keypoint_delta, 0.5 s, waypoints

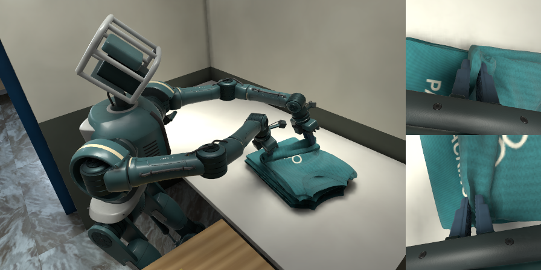R 209 725 982, 29 90 33, 45 18 -87, 8. L 399 733 1047, 38 93 2, 44 -16 -88, 11. Base. Camera 1640, -5 53 84, 100 9 0

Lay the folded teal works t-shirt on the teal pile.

R489523515500493512496495520 L496513510490505520493499513 B500500500
